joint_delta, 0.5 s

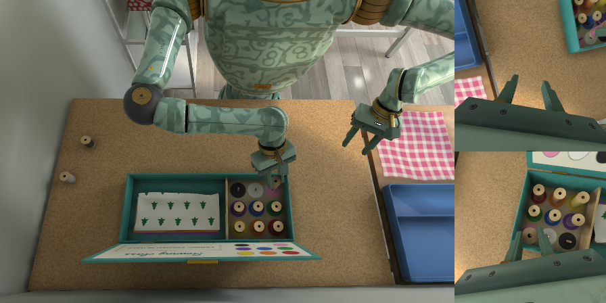R joints 95 19 -97 109 -150 87 46, 501 12 99, 43 19 -88, 42 -91 0, 29. L joints 102 73 -97 140 -132 83 21, 411 243 143, 34 -17 -93, -43 -90 1, 48. Torso joints 275. Base. Camera 706 -149 842, -37 3 -93, 1 100 3

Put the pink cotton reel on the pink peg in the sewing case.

R474481488472481481506494 L500500500500500499500500 B500500500
